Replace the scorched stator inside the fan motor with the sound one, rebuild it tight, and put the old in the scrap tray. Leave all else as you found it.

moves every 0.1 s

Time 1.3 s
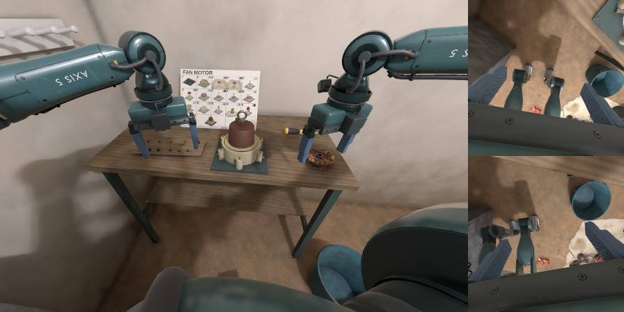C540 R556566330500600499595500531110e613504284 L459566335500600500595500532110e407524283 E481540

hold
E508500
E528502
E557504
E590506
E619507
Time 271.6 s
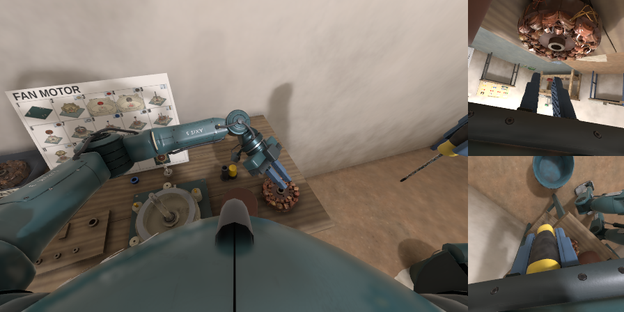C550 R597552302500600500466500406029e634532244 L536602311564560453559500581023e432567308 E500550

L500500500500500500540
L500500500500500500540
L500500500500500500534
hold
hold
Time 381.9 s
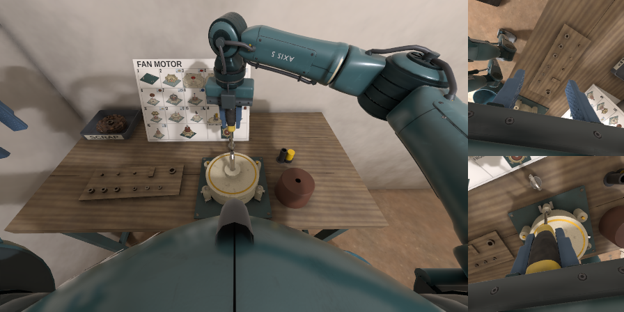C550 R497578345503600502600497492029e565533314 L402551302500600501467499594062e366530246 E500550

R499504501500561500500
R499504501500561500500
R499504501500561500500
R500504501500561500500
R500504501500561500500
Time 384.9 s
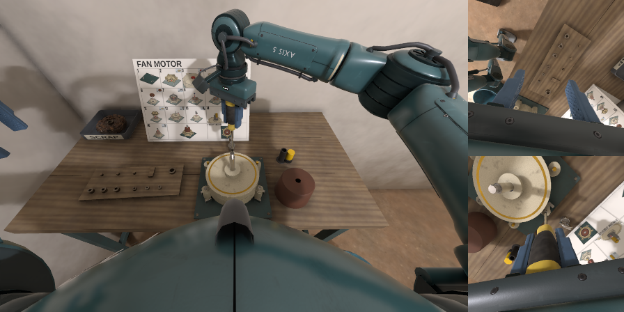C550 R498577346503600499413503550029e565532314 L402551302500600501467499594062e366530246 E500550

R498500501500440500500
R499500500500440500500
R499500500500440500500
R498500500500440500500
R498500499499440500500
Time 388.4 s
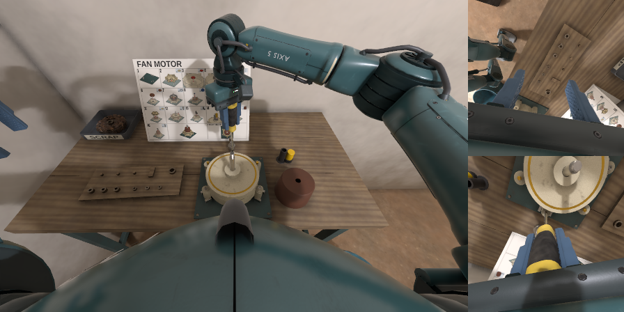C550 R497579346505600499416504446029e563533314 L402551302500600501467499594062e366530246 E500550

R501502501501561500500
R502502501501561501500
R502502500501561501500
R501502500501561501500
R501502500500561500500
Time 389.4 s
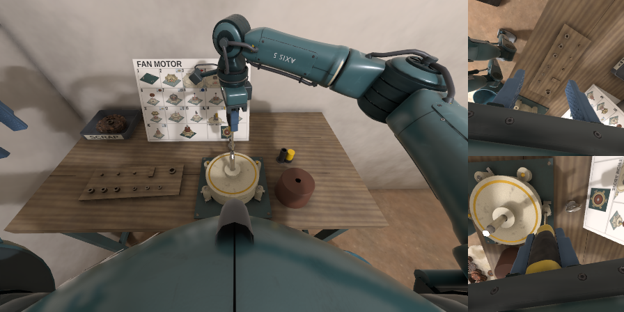C550 R498579345502600500480500598029e566534314 L402551302500600501467499594062e366530246 E500550

hold
hold
R499498501500501500500
R499495501500497500500
R499495501500476500500
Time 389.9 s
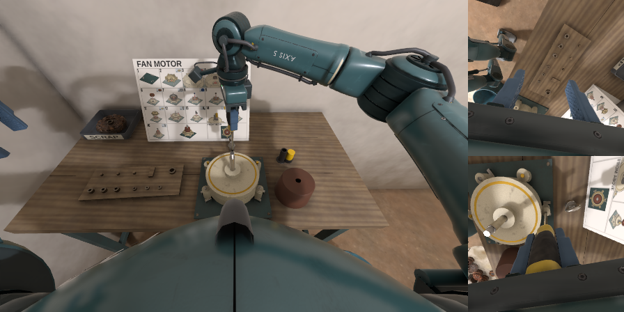C550 R498578346502600500476501597029e566533314 L402551302500600501467499594062e366530246 E500550

R499497500500454500500
R499499500500443500500
R499500501500440500500
R499500501500440500500
R499500501500440500500
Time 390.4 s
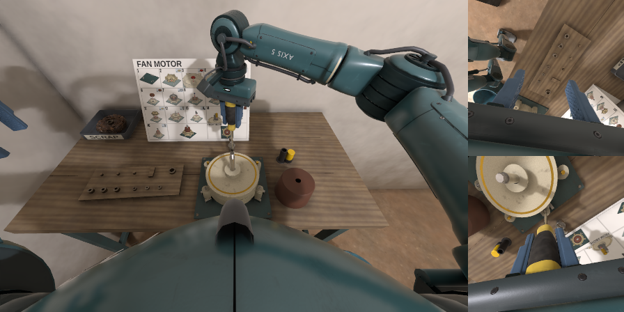C550 R498577346503600500408503540029e565533314 L402551302500600501467499594062e366530246 E500550

R499500500500440500500
R499500500500440499500
R499499499500440499500
R499499499499440500500
R499500499499440500500
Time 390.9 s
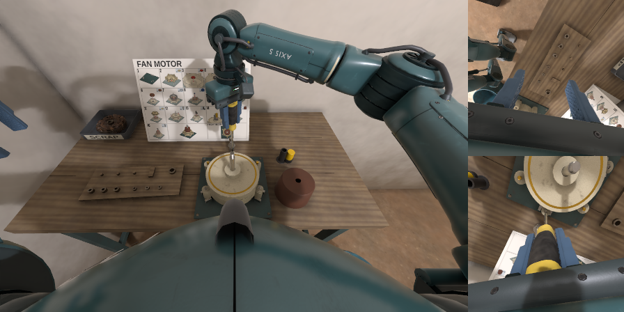C550 R497577346504600500422503438029e564533314 L402551302500600501467499594062e366530246 E500550

R499500499499440500500
R499500499499440500500
R500500499499440500500
R500500499500440500500
R500500499500440500500
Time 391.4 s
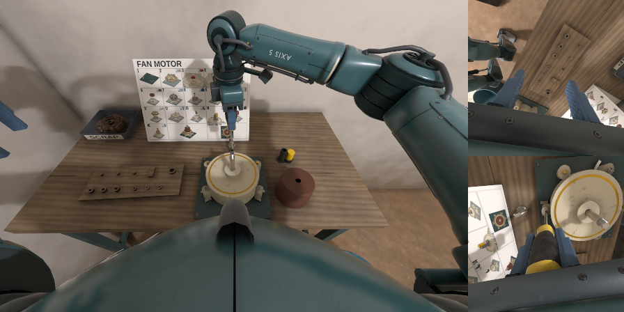C550 R497577345504600501529500404029e564533314 L402551302500600501467499594062e366530246 E500550

R500500499499440500500
R501500499499439500500
R501500499499439500500
R501499499500440500500
R501499499500440500500
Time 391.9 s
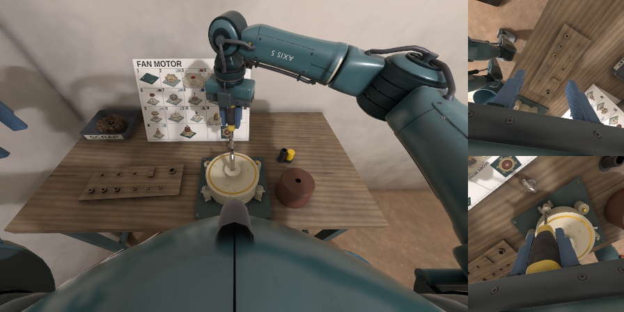C550 R497577345503600501596497471029e565533314 L402551302500600501467499594062e366530246 E500550

R501500500500444500500
R500502500499464500500
R500504500500486500500
R500505500
R500505500500504500500
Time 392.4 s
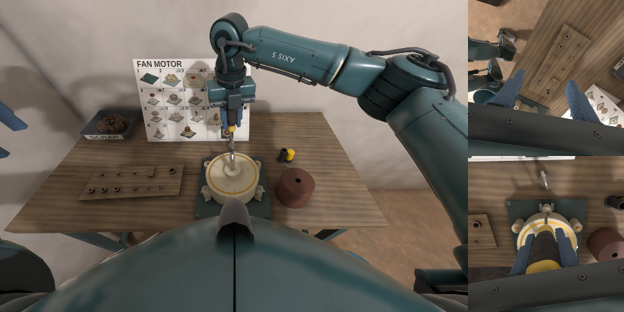C550 R497578345503600502597497524029e566533314 L402551302500600501467499594062e366530246 E500550

R500506500500524500500
R499506501500546500500
R499506501500558500500
R499506501500561500500
R500506500500562500500
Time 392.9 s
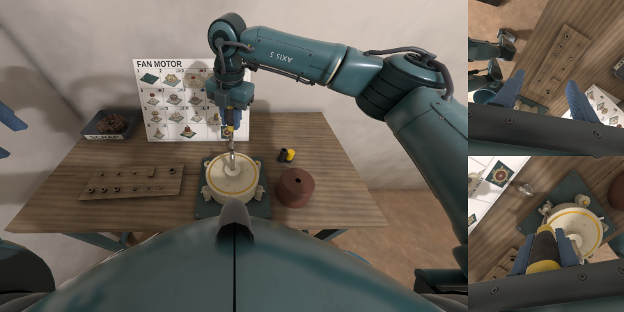C550 R497578345504600502587498451029e565533314 L402551302500600501467499594062e366530246 E500550

R500506501500562500500
R500506501500561500500
R499506501500561500500
R500506500500561501500
R500506500500561501500
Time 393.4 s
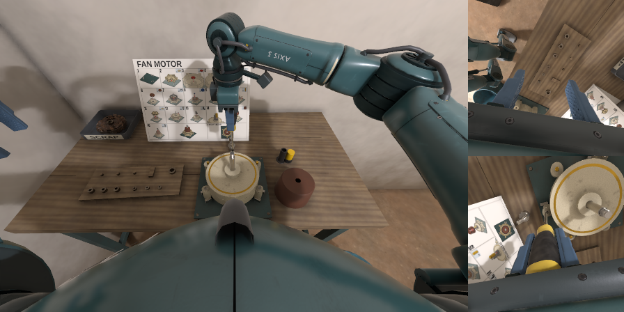C550 R497578346505600502487502401029e564533314 L402551302500600501467499594062e366530246 E500550

R500506501500561501500
R499506501500561501500
R500506501500561501500
R500506501500561502500
R500506500501562502500
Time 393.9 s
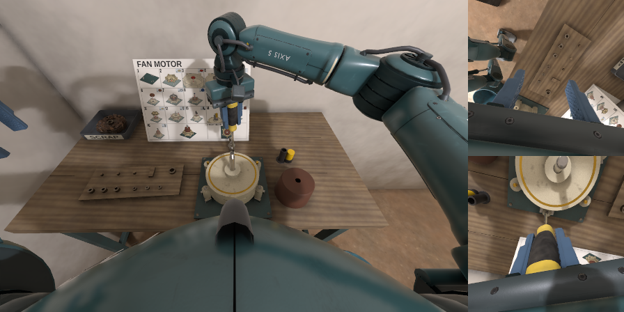C550 R498578346505600499406504465029e563533314 L402551302500600501467499594062e365530246 E500550

R500506500501562501500
R499506500501561501500
R500506501501561501500
R500506501502561501500
R500506501502561501500
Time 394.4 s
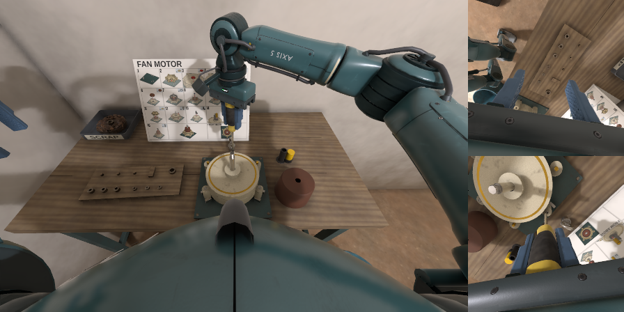C550 R498578346504600499425504566029e564533314 L402551302500600501467499594062e366530246 E500550

R500506501502561501500e504507500
R500506501502558501500
R500506501502538501500
hold
hold
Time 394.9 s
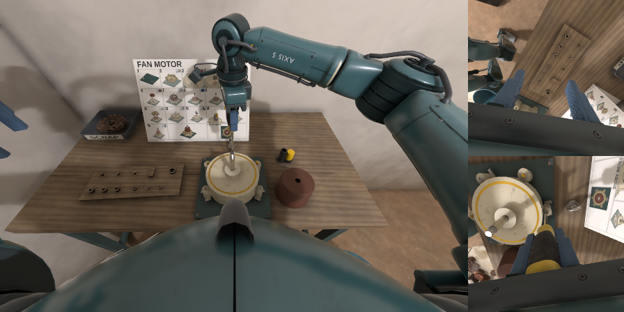C550 R498578345503600499481501598029e565535314 L402551302500600501467499594062e366530246 E500550

R500506502501501500500
R500505502
R500500502
R500495502501497500500
R500494502501477500500
R499495501500455500500
R499499500500443500500
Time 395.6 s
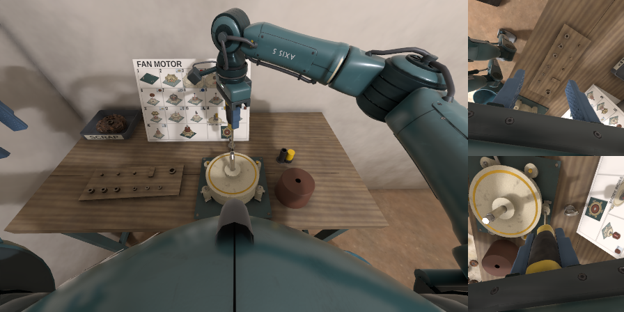C550 R498576346503600500451501587029e565533314 L402551302500600501467499594062e366530246 E500550

R499500500499441500500
R499500501499441500500
R499499501500441500500
R499499500500440500500
R499499499500440500500
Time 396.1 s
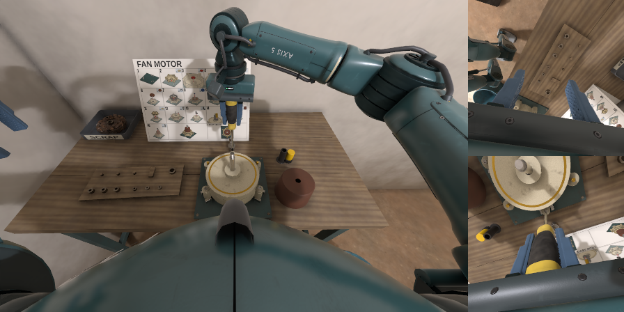C550 R498576346503600500400503499029e564533314 L402551302500600501467499594062e366530246 E500550

R498499499499441500500
R499499500499441500500
R499500500499440500500
R499500499500440500500
R499499498500441500500
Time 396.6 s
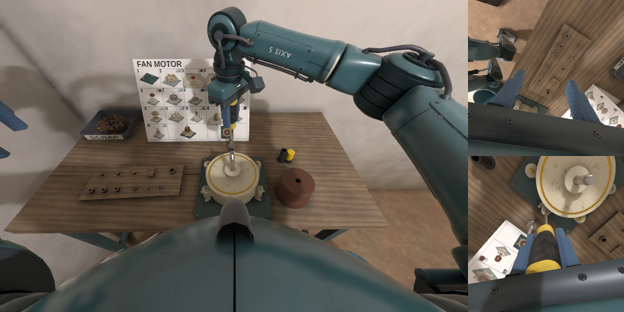C550 R497576346504600500444502417029e563533314 L402551302500600501467499594062e366530246 E500550

R500499499500441500500
R500499499499441500500
R500499499499440500500
R500499499499440500500
R501499499500441500500
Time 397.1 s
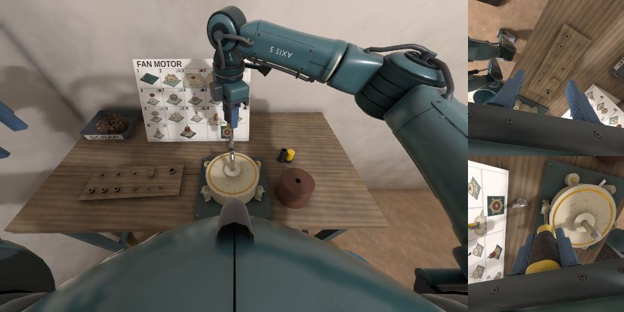C550 R497576345504600501555499417029e564532314 L402551302500600501467499594062e366530246 E500550

R501499499500441500500
R501499499500440500500
R501499499499440499500
R501499500499445499500
R500500500499465500500
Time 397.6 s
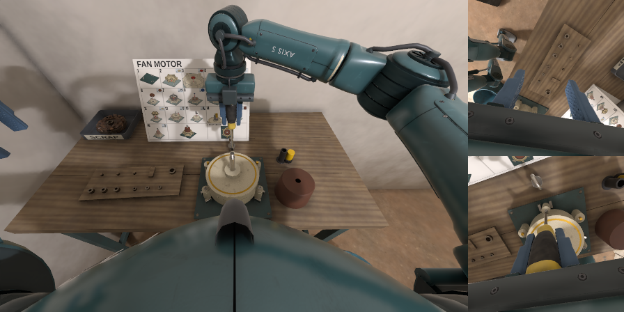C550 R497575345504600501600496506029e565532314 L402551302500600501467499594062e366530246 E500550

R500500500500486500500
hold
hold
R500504501
R500508501499500501500
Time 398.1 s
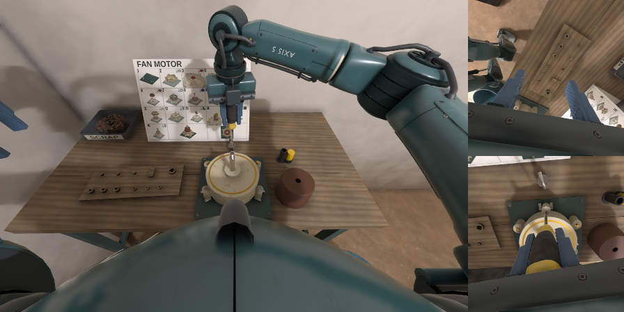C550 R497576345503600501598496519029e565532314 L402551302500600501467499594062e366530246 E500550

R500509501
R501506501
R501504500
R500505500500504500500
R500506500500524499500
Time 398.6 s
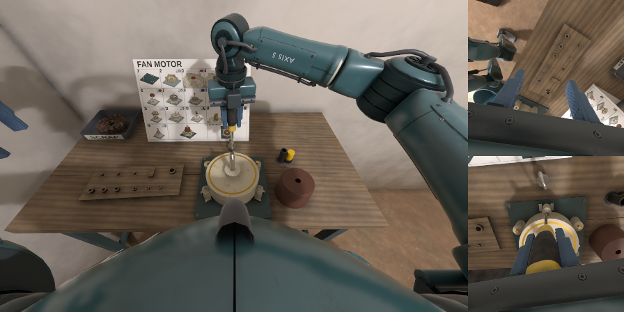C550 R497578345502600501599498517029e565534314 L402551302500600501467499594062e366530246 E500550

R499506500500546499500
R499506500500557499500
R500506501500560500500
R500506501500560500500
R499506501500560500500
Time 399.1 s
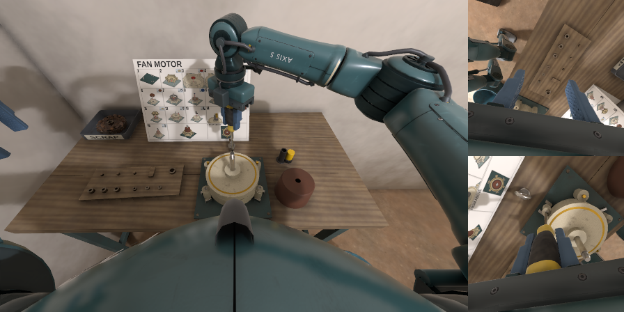C550 R497578346503600501571498430029e564534314 L402551302500600501467499594062e366530246 E500550

R499506501500560500500
R499506501500560500500
R499506501500560500500
R499506501501560500500
R500506501501560501500
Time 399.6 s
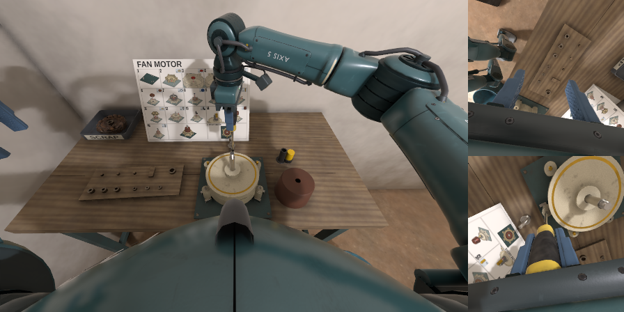C550 R497578346505600500473501404029e563533314 L402551302500600501467499594062e366530246 E500550

R500506501501560501500
R500506501501560501500e503509500
R500506501501560501500e502508500
R500506501501560501500
R500506502501560501500
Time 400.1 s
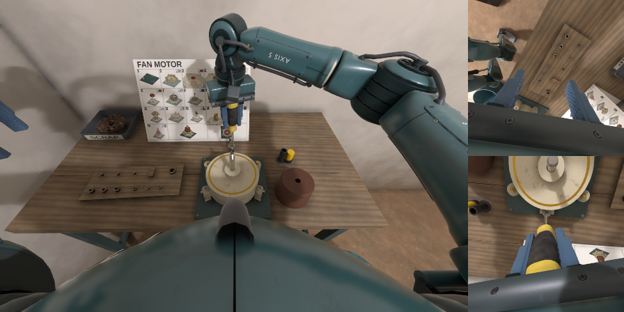C550 R498578346504600499403504477029e564535314 L402551302500600501467499594062e365530246 E500550

R500506501501560501500
R500506501502561500500
R500506501502561500500
R500506501502560500500
R500506501502560500500
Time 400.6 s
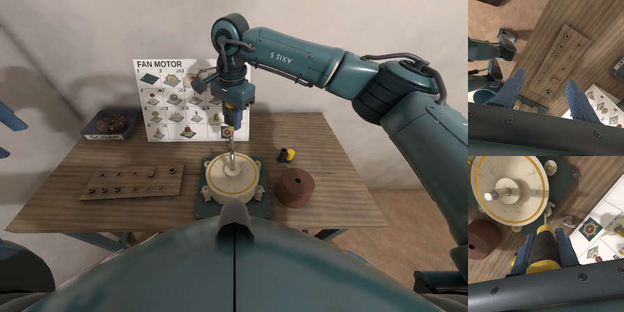C550 R498578346503600498434503575029e564535314 L402551302500600501467499594062e366530246 E500550

R500506501502556500500
R500506502502537500500
hold
hold
hold
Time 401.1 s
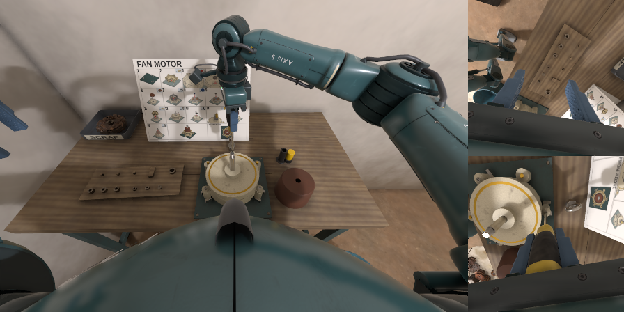C550 R498579346503600499481501598029e565536314 L402551302500600501467499594062e366530246 E500550

R500499501
R500495501501497500500
R499495501501477501500
R499497501500454501500
R499499500499442500500
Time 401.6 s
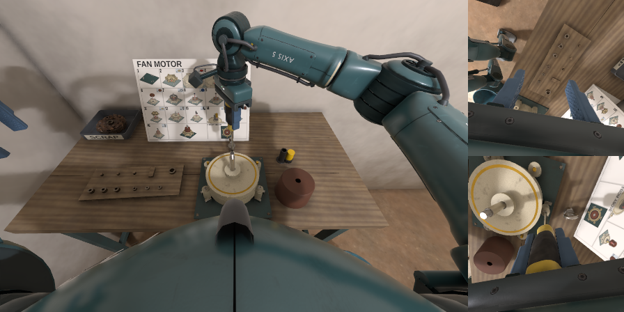C550 R498578346502600499442502581029e565535314 L402551302500600501467499594062e366530246 E500550

R499499501500440500500
R499500500500440500500
R499500500500440500500
R499500500500440500500
R499500500500440500500
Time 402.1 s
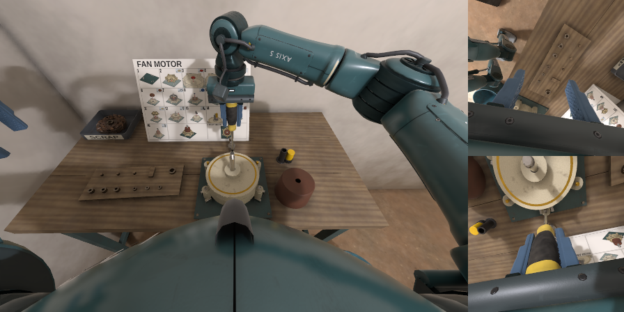C550 R498578346503600500401503487029e564534314 L402551302500600501467499594062e366530246 E500550

R499500500499440500500
R499499500499440500500
R499500499499440500500
R499500499500440501500
R499500499500440501500
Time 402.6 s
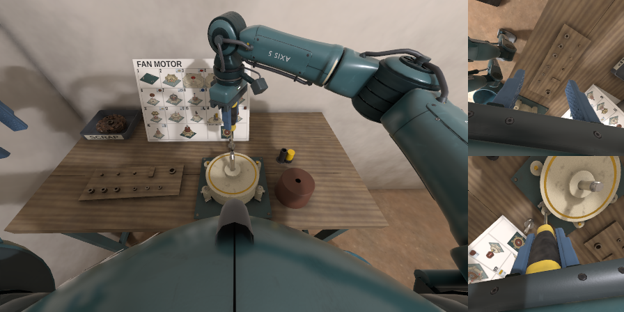C550 R497578346503600500465501406029e564534314 L402551302500600501467499594062e366530246 E500550

R500500499500440500500
R500500499499440500500
R501499499499440500500
R501499499499440500500
R501500499500440500500
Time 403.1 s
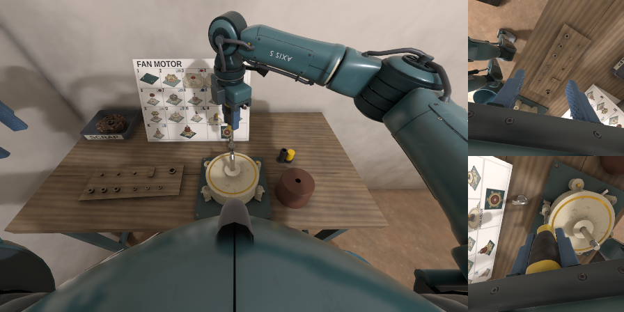C550 R497578345504600500566498425029e564534314 L402551302500600501467499594062e366530246 E500550

R500500499500440500500
R500500499499440500500
R501500499499440500500
R501500500499444500500
R501502500500464500500
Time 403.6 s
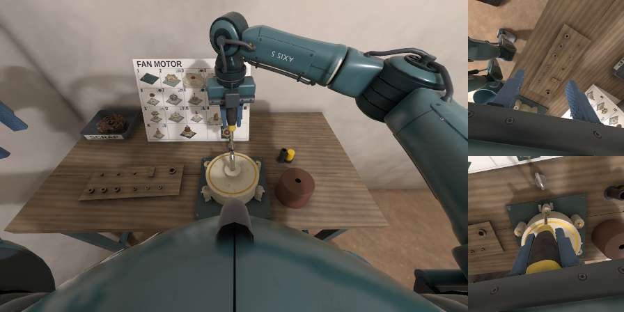C550 R497578345503600501599497511029e565534314 L402551302500600501467499594062e366530246 E500550

R500504500500485500500
R500505500
R500504500500504501500
R499504500501525501500
R499503501501546501500
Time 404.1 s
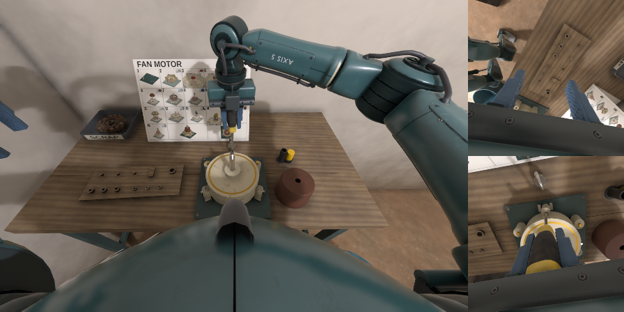C550 R498579345503600501600497502029e565534314 L402551302500600501467499594062e365530246 E500550

R498503501501558500500
R498503502501561500500
R499503502501561500500
R499503502501561501500
R499503502501561501500
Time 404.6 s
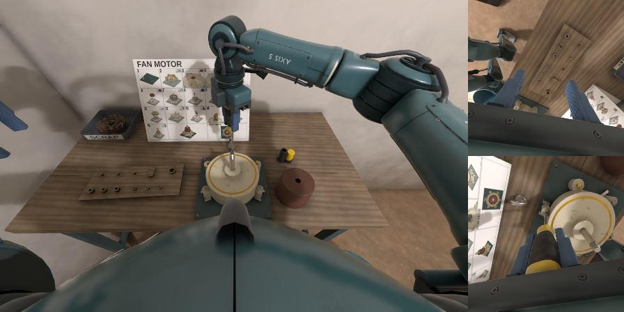C550 R497579345504600500558498419029e564534314 L402551302500600501467499594062e366530246 E500550

R499503502501561500500
R499503502501561500500e500507500
R500503502501561500500
R500503502501562500500
R500503502501562500500
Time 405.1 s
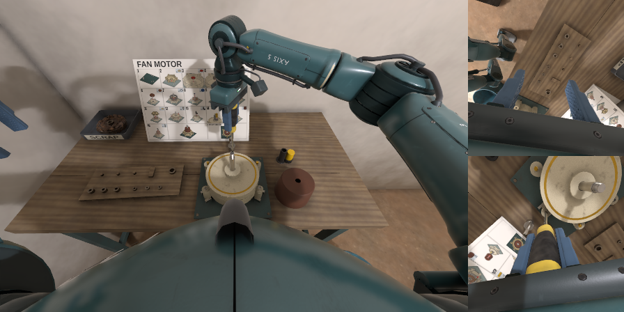C550 R497579346504600499446501416029e563536314 L402551302500600501467499594062e365530246 E500550

R500503501502561500500
R501503501502561500500
R501503501501561500500
R501503501501561500500
R501503501501561500500
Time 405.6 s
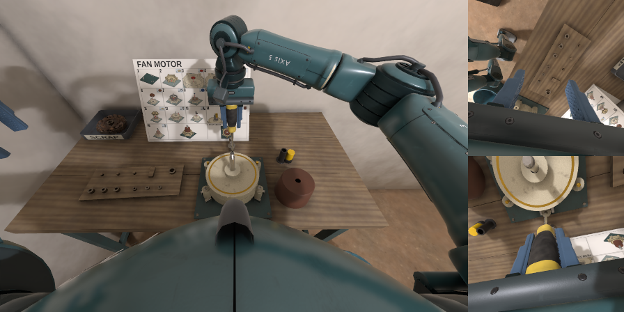C550 R498579346504600499400504508029e564536314 L402551302500600501467499594062e366530246 E500550

R501503501501561500500
R501503501501562500500
R501503500501562500500
R500503500501561500500
R500503500501557500500
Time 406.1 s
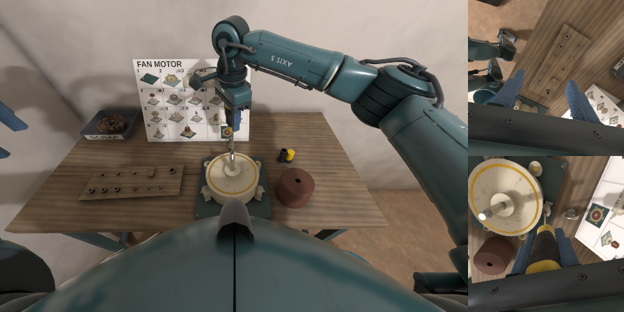C550 R498579346503600499460502592029e565537314 L402551302500600501467499594062e365530246 E500550

R500503500501537500500
hold
hold
R500503501500501500500
hold
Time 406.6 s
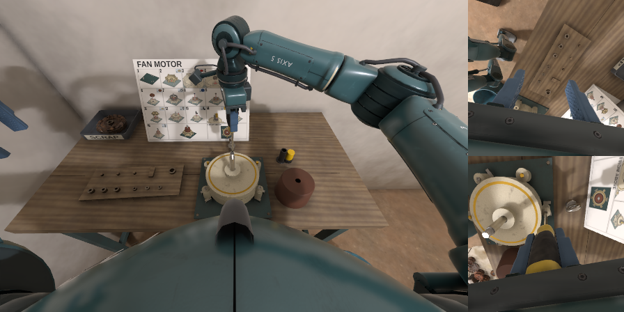C550 R498579346503600499481501598029e565537314 L402551302500600501467499594062e366530246 E500550

hold
R500499501
R499496501501497500500
R499495501501477500500
R499496501500455501500
R500499501499443501500
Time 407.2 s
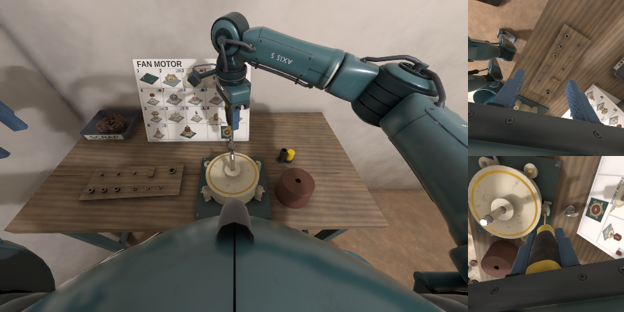C550 R498578346503600500451502587029e565536314 L402551302500600501467499594062e366530246 E500550

R500500501500440500500
R499500500500439500500
R498500500500440500500
R499500500500440500500
R499500500500440500500
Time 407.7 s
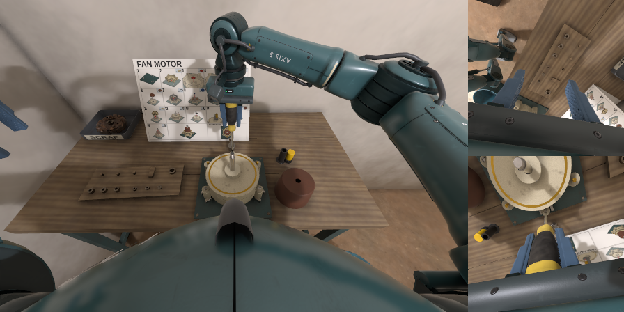C550 R497578346503600500400503509029e564535314 L402551302500600501467499594062e366530246 E500550

R499499499499440500500
R499499499499440500500
R499500499499440500500
R500500499500440501500
R500500499500440501500
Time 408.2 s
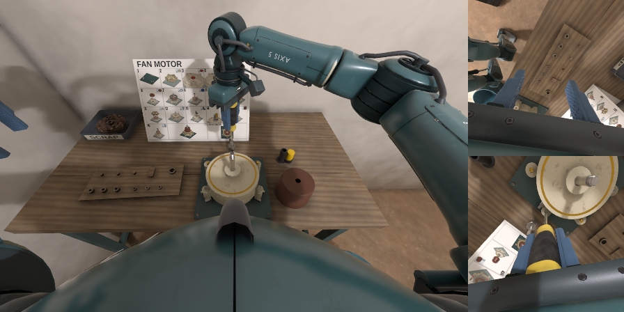C550 R497578346504600500455502411029e564535314 L402551302500600501467499594062e366530245 E500550

R500500500499440500500
R499500499499440500500
R500499499500440500500
R501499499500440500500
R501500499500440500500
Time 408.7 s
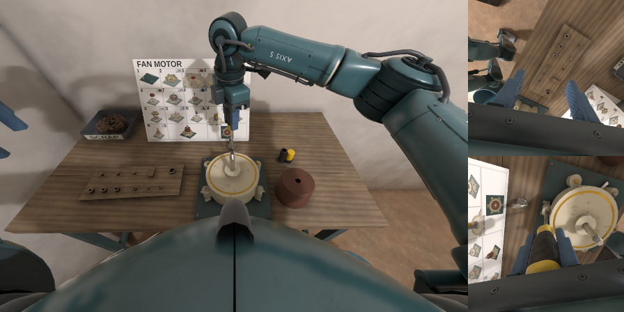C550 R497578345503600501549499413029e564534314 L402551302500600501467499594062e366530246 E500550

R500500499499440500500
R501500500499440500500
R501500500499440500500
R501500500500443500500
R500502500500463500500
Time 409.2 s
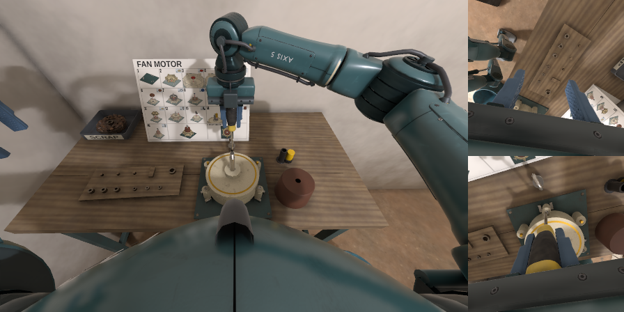C550 R497578345503600500599497511029e565534314 L402551302500600501467499594062e366530246 E500550

R500503500
R500505500
R500505500500504500500
R500506500500522500500
R500506500500543500500
